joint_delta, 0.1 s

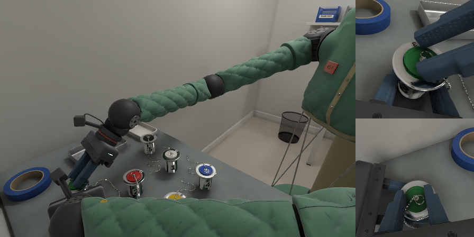R joints 69 -2 -66 57 45 -50 -161, 1044 285 78, 60 46 -66, 61 -79 0, 28. L joints 83 41 -103 62 -23 39 -82, 1047 287 19, 40 -76 -51, -88 -47 0, 41. Torso joints 562. Camera 800 664 442, -5 -89 -46, -100 6 0

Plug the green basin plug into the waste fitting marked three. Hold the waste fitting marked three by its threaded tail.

R504499501499505491498500 L500501501502500499499490
